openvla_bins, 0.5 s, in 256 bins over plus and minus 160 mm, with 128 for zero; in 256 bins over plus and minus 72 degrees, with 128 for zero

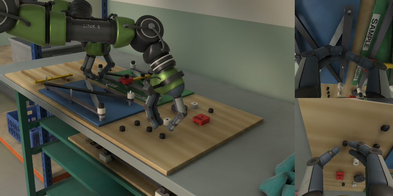R 45 67 848, -4 93 37, -82 -24 52, 22, tips 0 -19 145, 12 20 146, -12 20 146. L -172 -68 1144, -5 93 38, 72 -22 65, 6, tips 0 12 129, 12 -12 131, -12 -12 131. Base. Camera 429, 4 -93 -37

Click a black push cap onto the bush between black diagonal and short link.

127 136 131 127 129 128 42 128 129 128 128 126 128 128 126 128 127 137 131 128 128 128 0 128 128 128 128 128 128 128 128 128 128 128 128
